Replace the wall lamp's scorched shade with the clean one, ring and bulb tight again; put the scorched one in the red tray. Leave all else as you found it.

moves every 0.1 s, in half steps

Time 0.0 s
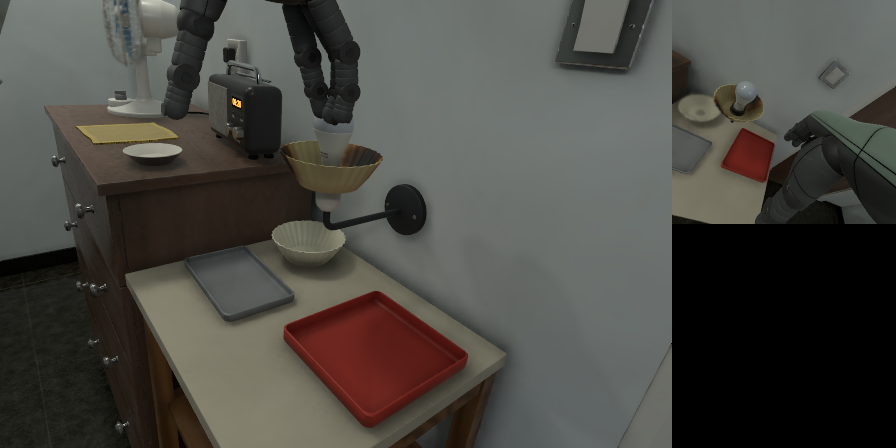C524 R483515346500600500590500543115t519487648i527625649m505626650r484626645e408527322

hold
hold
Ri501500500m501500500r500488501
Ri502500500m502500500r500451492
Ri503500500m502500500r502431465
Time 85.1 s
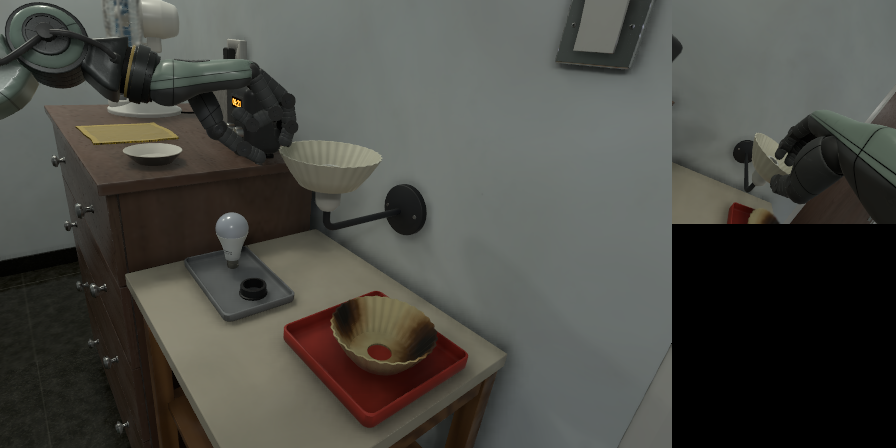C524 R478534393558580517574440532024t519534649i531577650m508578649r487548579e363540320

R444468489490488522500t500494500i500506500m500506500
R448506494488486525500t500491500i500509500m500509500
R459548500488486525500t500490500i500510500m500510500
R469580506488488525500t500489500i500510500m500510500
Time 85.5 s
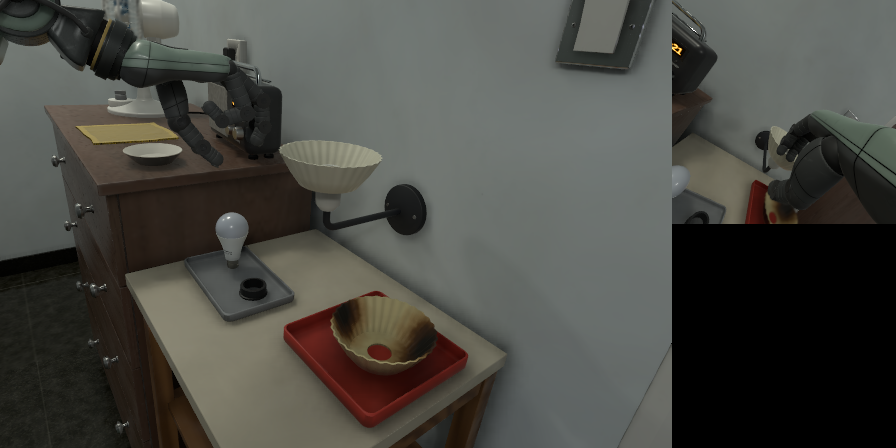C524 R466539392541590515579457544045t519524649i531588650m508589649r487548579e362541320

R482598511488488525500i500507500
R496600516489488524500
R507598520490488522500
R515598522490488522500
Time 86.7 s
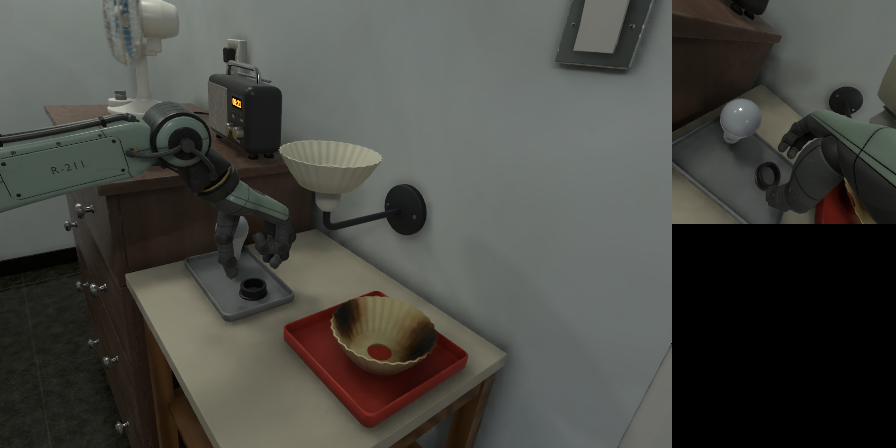C524 R473589403500600500576500565056t519518649i531593650m508594649r487548579e381536332

R502502501
hold
hold
hold
R500522500t500502500i500498500m500499500
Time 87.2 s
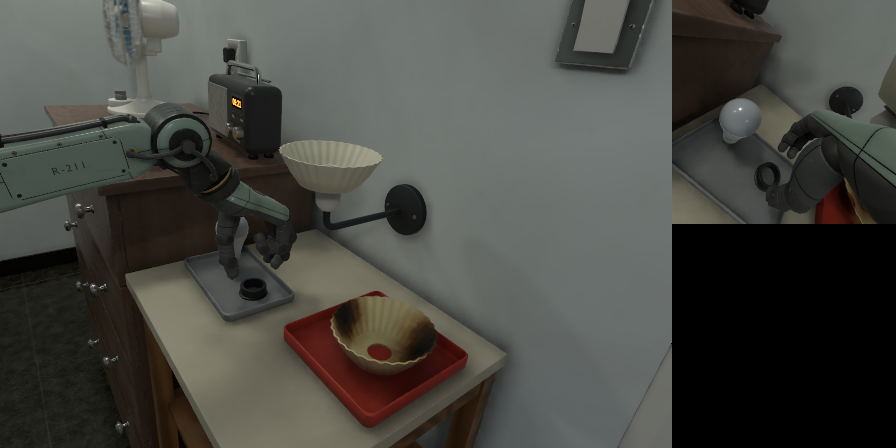C524 R473589403500600500576500565056t519518649i531593650m508594649r487548579e381536332

R502544501t501505500
R501548503502500501500t501513499i499495500m500495500r500500498
R501538503t500503500i500498500m500498500r500500501
R500520500t500502500i500496500m500496500r500500501
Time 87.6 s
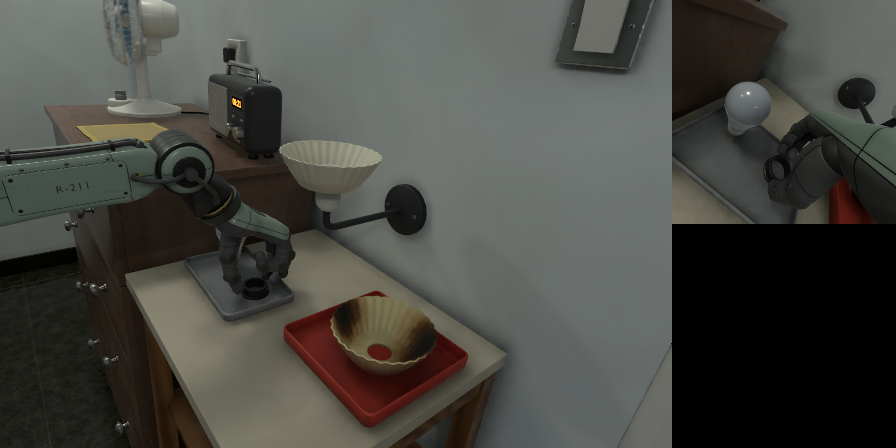C524 R473599404500600500576500565044t520527648i530590650m508590649r487548579e382536333

R500506500t500503500i500494500m500494500
Rt500508500i500491500m500491500
Rt500501500i500499500m500497500
Rt501510498i500497499m500498499r500500498
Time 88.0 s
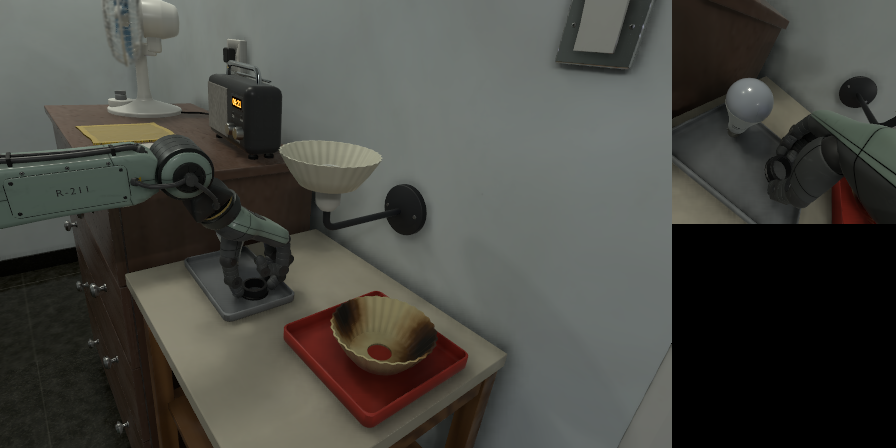C524 R473599404500600501576500565040t520526649i531585650m508586650r487548580e382536333

Rt502521495i499493498m500494497r500500496
R500496500t502525493i499489497m499490496
R498476499r500500496
R497452501t501524493i498487497m500487496r500500497
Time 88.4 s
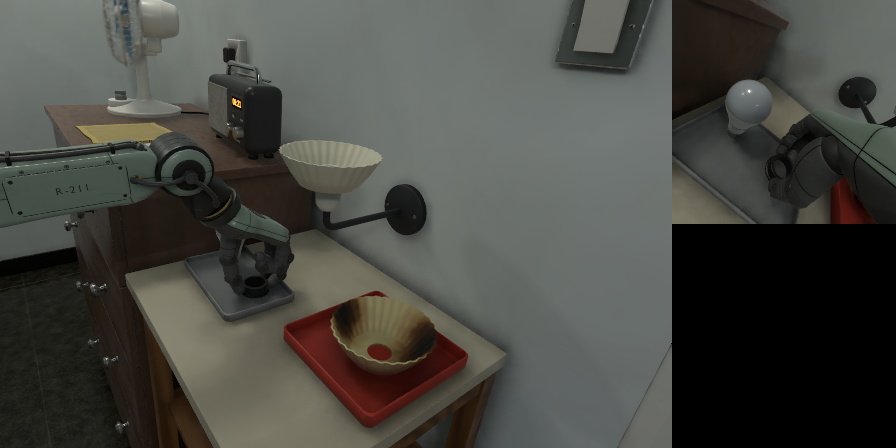C524 R473599404500600500576500565038t520529648i531586650m508586649r487548576e382536332

R487428502501498498500t501524494r500500497
R472414505m500488497r500501497
R458410506501500498500r500501497
R452408508501500498500
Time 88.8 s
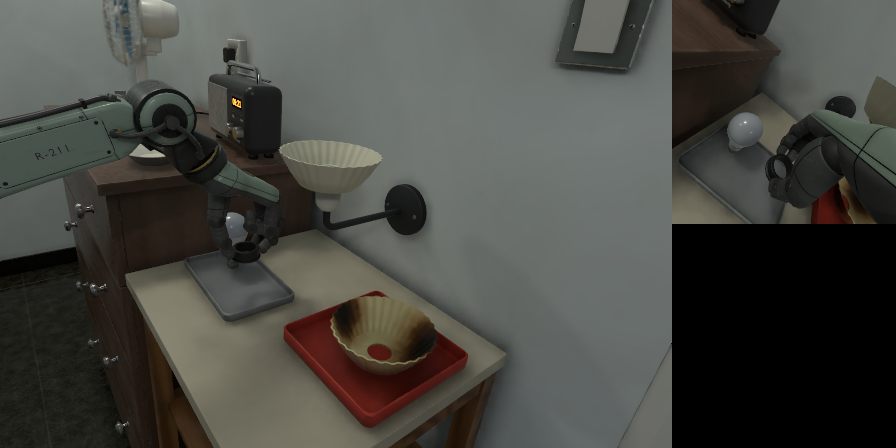C524 R467580405502600502576498565038t520529648i531585650m508586649r487549571e378537331

R452408508501498498500r500501497
R455406507
R462404506503498499500
R469402506503498499500r500502499
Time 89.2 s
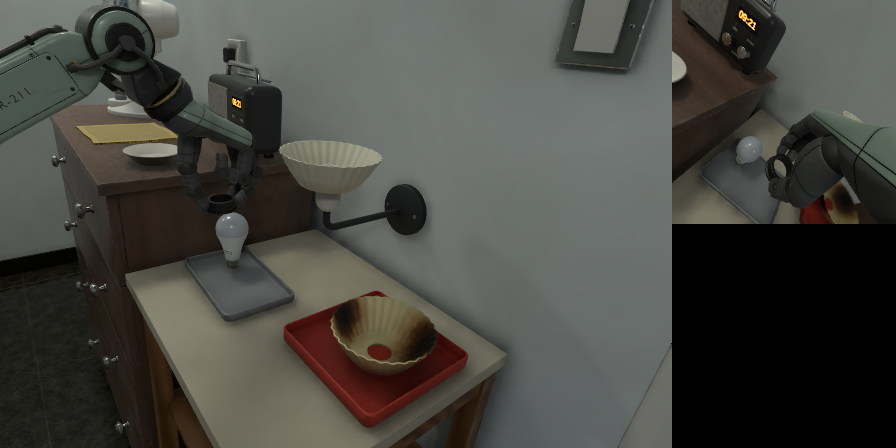C524 R458559406504600504575495566038t520529648i530585650m508586649r487550569e375538331

R480398503503498499500
R496398500501498498500
R522404494501498498500
R548414488503498499500
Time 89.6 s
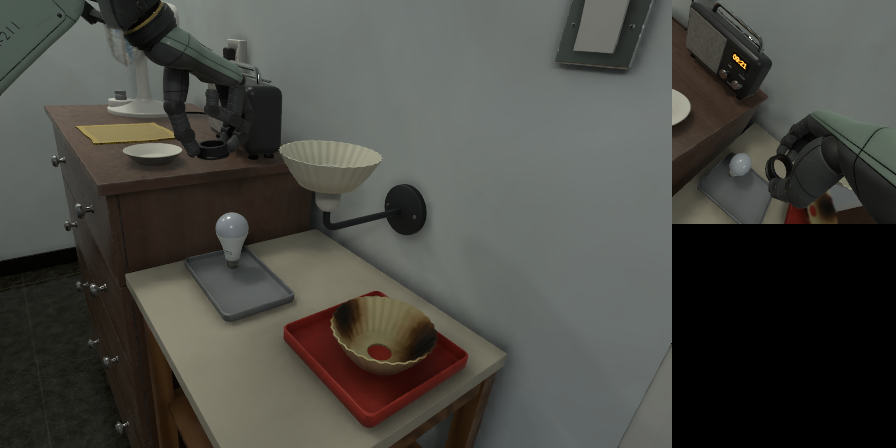C524 R456539406506600505574492566038t520529648i530585650m508586649r487552568e382535336

R573436484503498499500
R591458480501498498500
R597472479502498497500
R599478480
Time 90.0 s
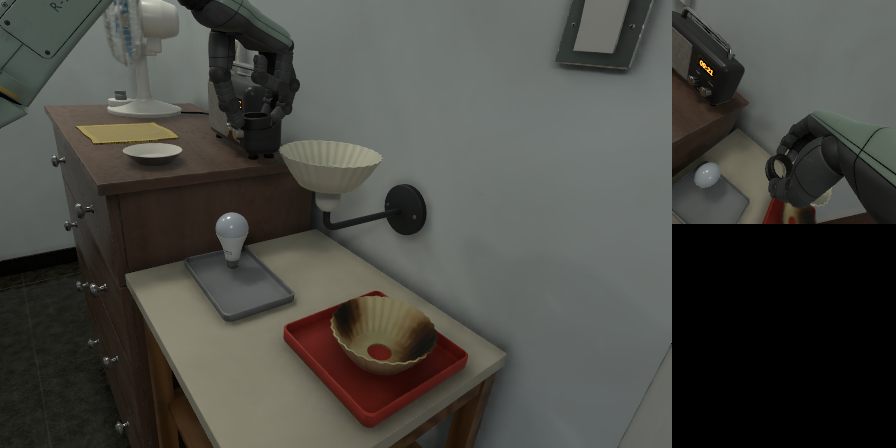C524 R473527403507600507573490567038t520529648i530585650m508586649r487552568e397529340

R599482480502500497500
R594488479502500497500
R580510485502500497500
R562532491503500495500
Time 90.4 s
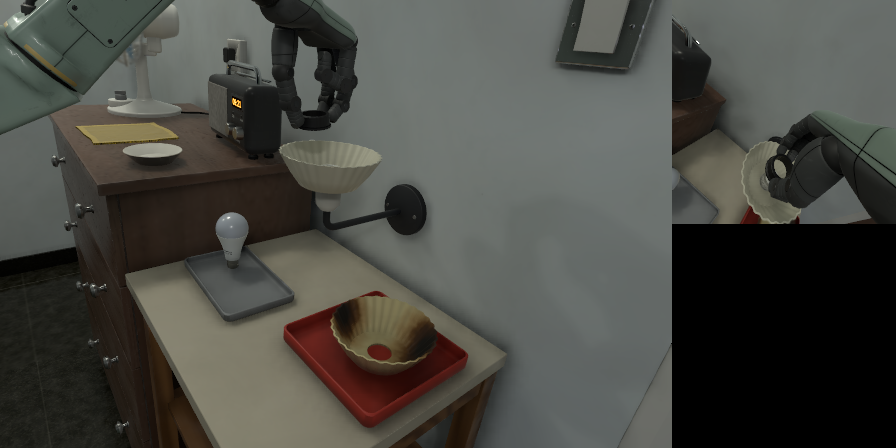C524 R496525398508599508573488568038t520529648i530585650m508586649r487552568e410522340

R536540497
R513534501502500497500
R503522504
R499512502
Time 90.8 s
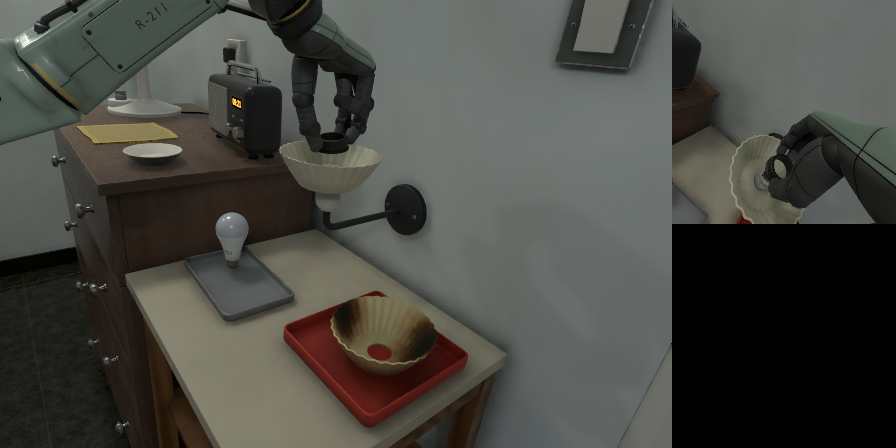C524 R501531398510599510572486568038t520529648i530585650m508586649r487552568e410523339

R500506500
hold
hold
hold
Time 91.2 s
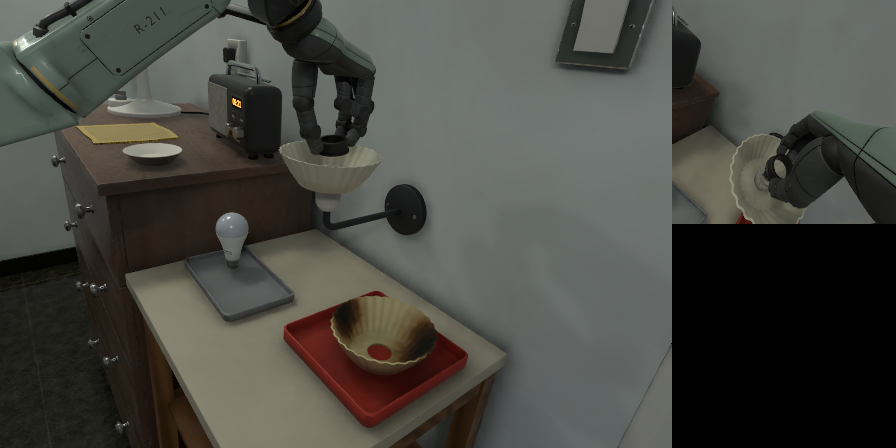C524 R501532398510599510572486568038t520529648i530585650m508586649r487552568e409523339

R493518496507500492500
R488536493512500486500
R490534494
R497520498
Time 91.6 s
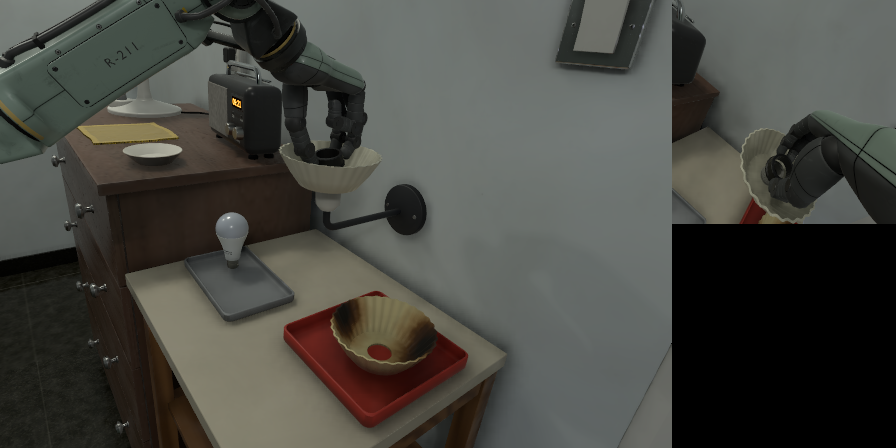C524 R500538398516597515571478567038t520529648i530585650m508586649r487552568e402528335

R503512504
R504508505
R506502506
R504500505
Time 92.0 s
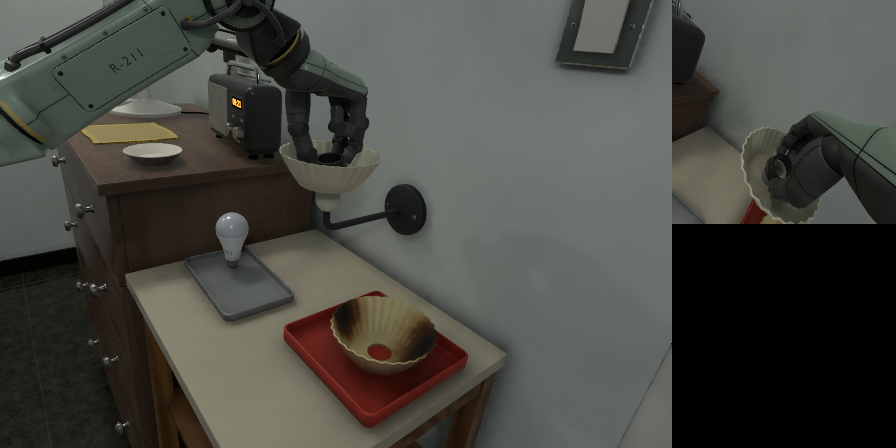C524 R501539399516598515571478567038t520529648i530585650m508586649r487552568e402528335

R504500505
R504500505498500503500
R504502505494500506500
R506504506490500510500
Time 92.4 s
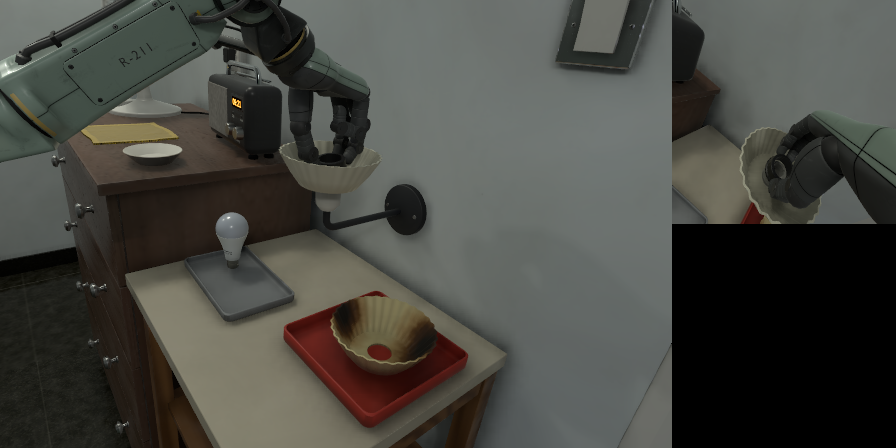C524 R501540399513598512572483568038t520528649i530585649m508586649r487552568e404527337

R506504506488500514500
R505504503488500514500
R503506502488500514500
R503506502489500512500
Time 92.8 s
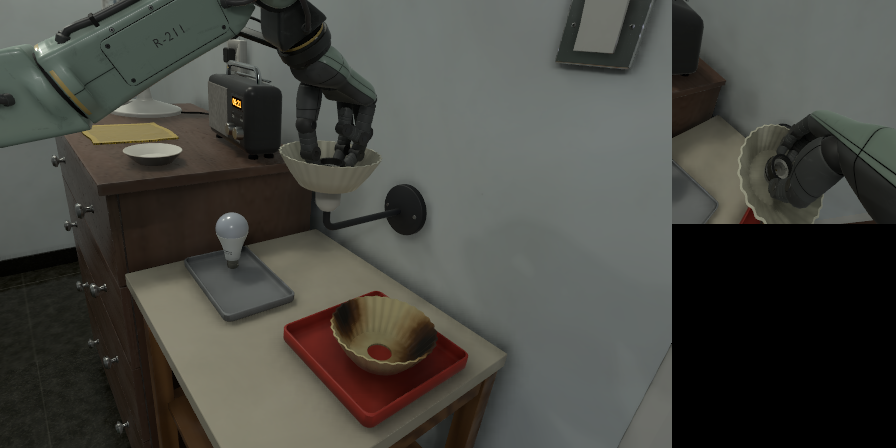C524 R502541399502600503573497569038t520529649i530585649m508586649r487552568e411522340

R502504501492500507500
hold
R498498499
hold
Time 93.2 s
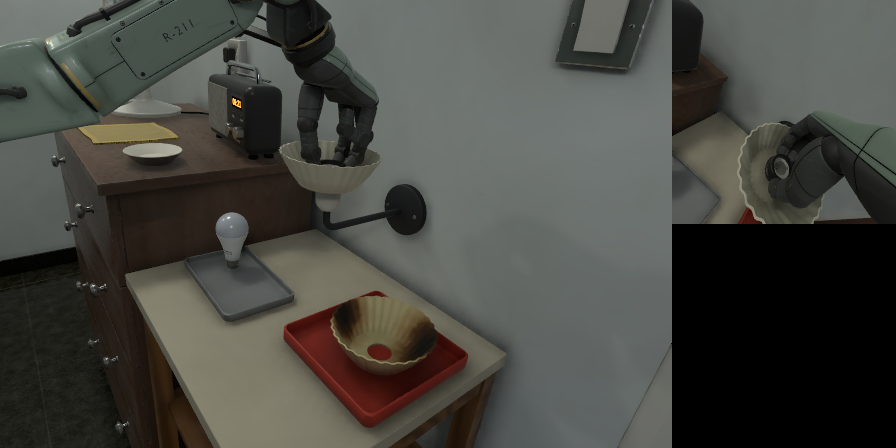C524 R502541399500600500573500569038t520529649i530585650m508586649r487552568e412520342

R500500500
R499506502
R499512502
R500512500
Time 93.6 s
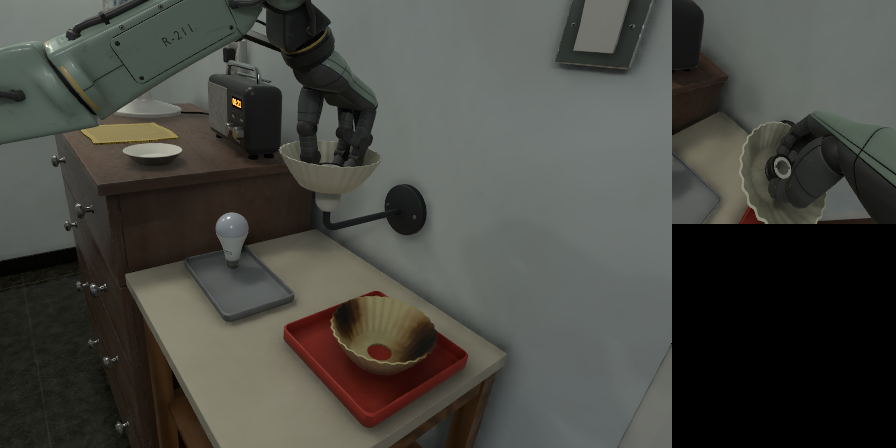C524 R502543399500600500573500569038t520529649i530585650m508586649r487552568e412521342

R500510500
R500506500500508500500
R500506500500520500500
R500506500500536500500
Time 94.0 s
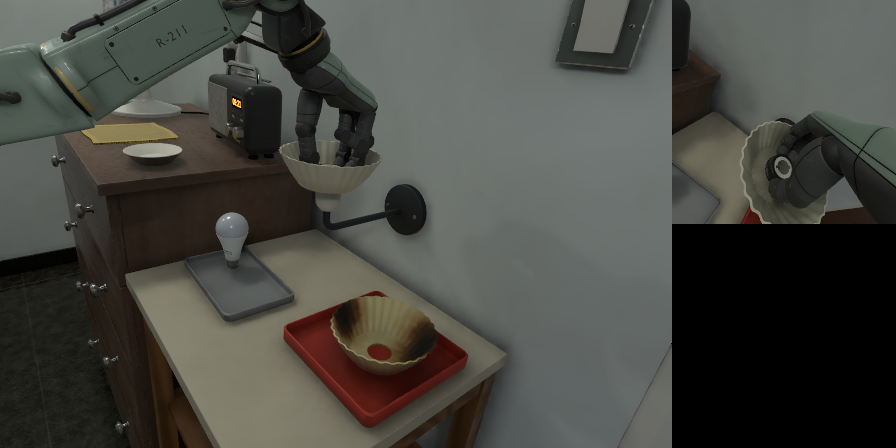C524 R502543400501600500580499561038t520529649i530585650m508586650r487552568e411521342

R500506500499548502500
R500506500499554502500
R500506500500554500500
R500506500500554500500
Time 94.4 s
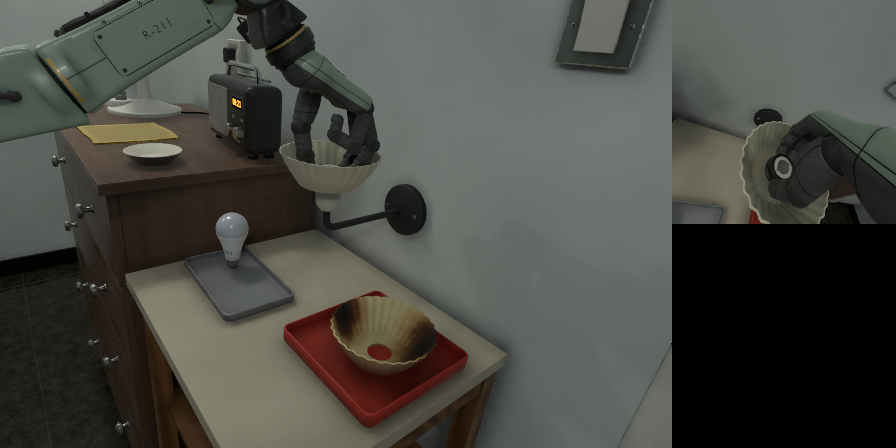C524 R502543400500600501597500525038t519529648i530585650m508586650r487552568e407522346

R499506502497552501500
R500506500497542501500
R500506500500528500500t500519495i499491498m500491497
R500506500500514500500t500506499i500497500m500497499
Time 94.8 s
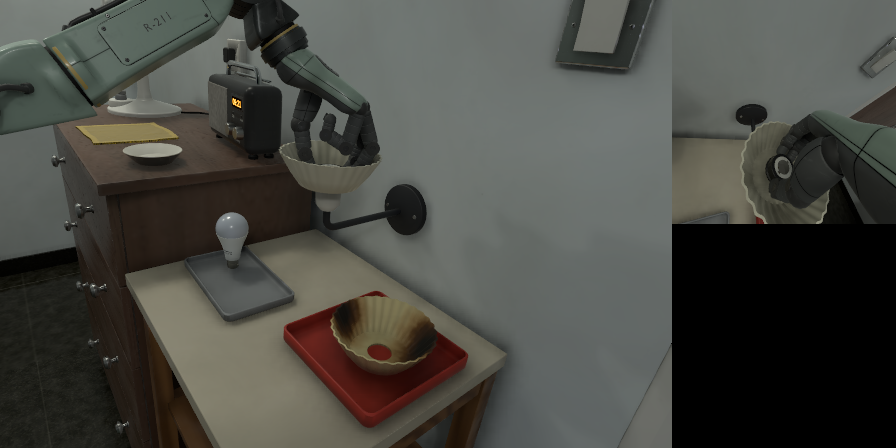C524 R502543400500600501600500499038t519528648i531585650m508586649r487552568e407521350

Rt501500500i500501500m500500501
Rt501500500m500501500
Rt501500500i500501500
Rt500499500i500501500m500501500
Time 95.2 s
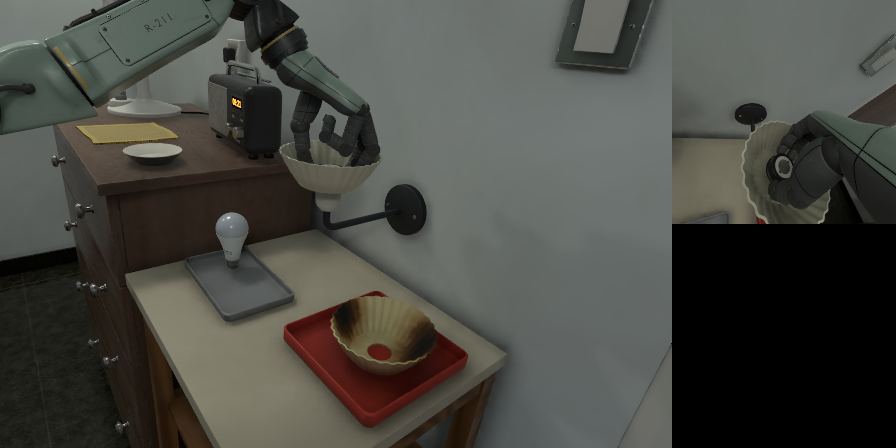C524 R502544400500600500600500498042t519527649i531587650m508588650r487552568e407521351

Rt500497500i500503500m500503500
hold
Rr500499501
Rt501498500i500499500r500499502
R500496500
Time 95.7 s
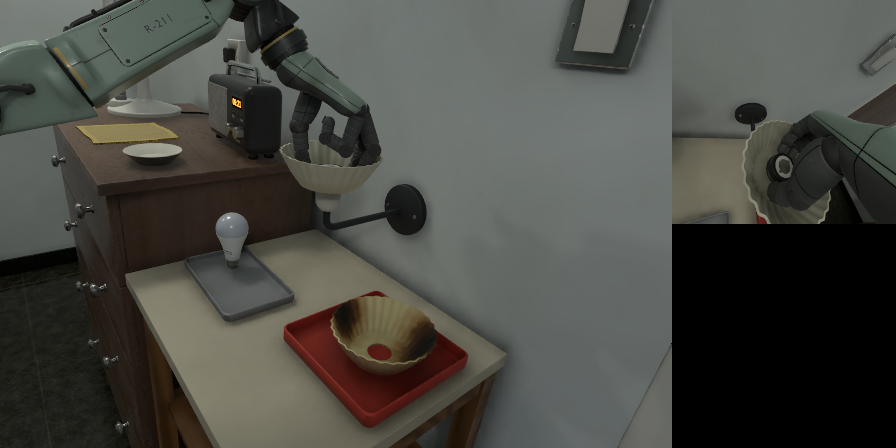C524 R502544400500600500600500498047t519523649i531589650m508591650r487551569e406521350

R500478500500498500500t500499500m500499500
R498458499500494500500r500499503
R494454494500478500500i500501500r500499506
R491460492500462500500r500499506
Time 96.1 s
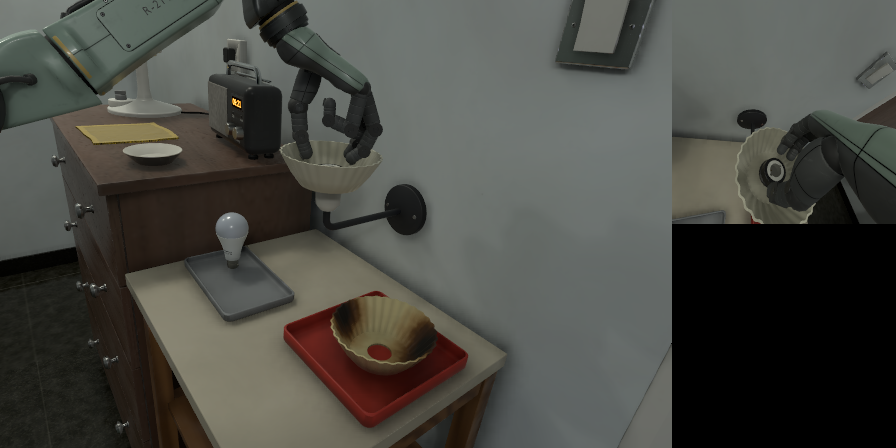C524 R501537400500600500600500506047t519523649i531588650m508590650r487550573e408520350

R487472490499454502500r500499506
R488478489500452500500r500499504
R489484491502456501500
R491488492502460501500
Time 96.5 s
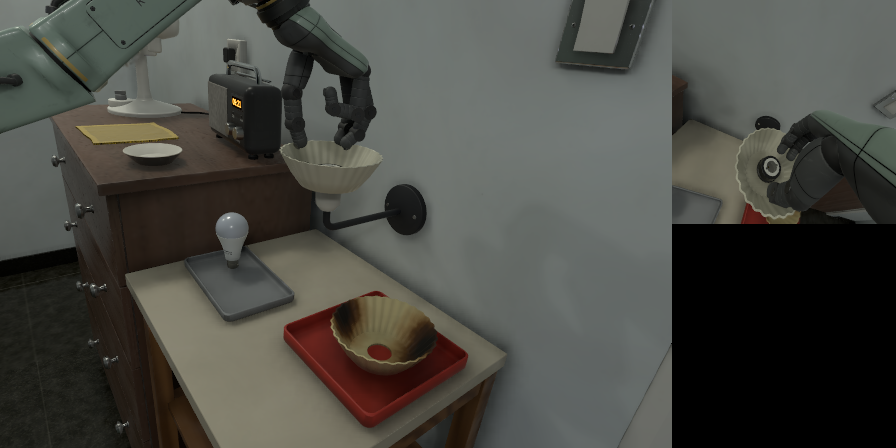C524 R498531397500600500590500543047t519523649i531589650m508590650r487549579e409521345

R492492493500468500500
R494496494499478502500r500500501
R497498498
R500500500502498501500
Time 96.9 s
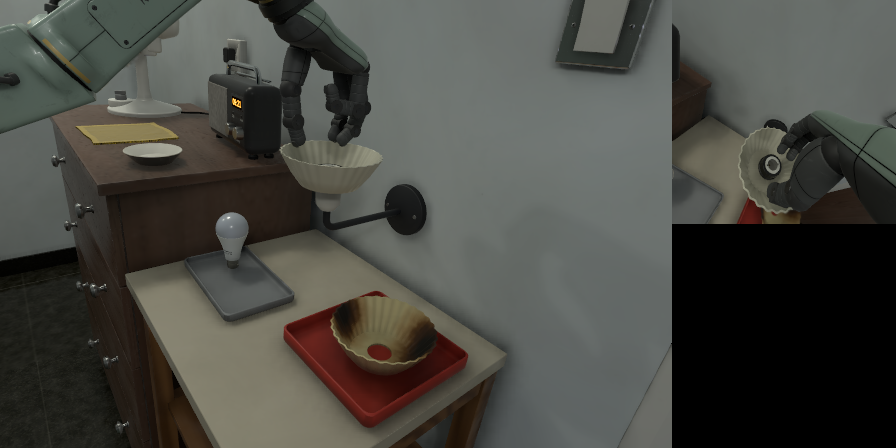C524 R497531396500600500584500555047t519523649i531589650m508590650r487549580e411521343

R499500502
R500500500500500500500
Ri500501500
Rt518506501i501513501m500506502r500499501
Rt549532492i502538496m500525504r499500521
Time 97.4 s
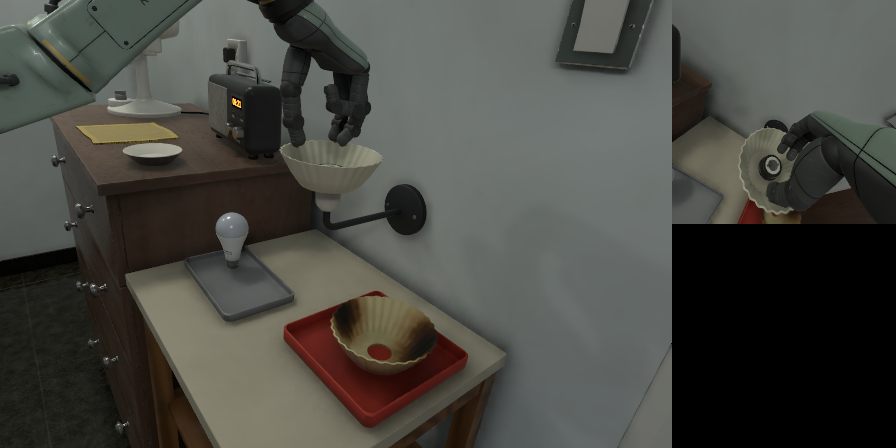C524 R497531396500600500583500555049t524524649i531593650m508591650r487549580e411521343

Rt561557473i503563480m499565493r496528555
Rt542574453i502559472m498579475r492589555
Rt499573447m498559471r492619512
Rt483547465i500514489r495590479
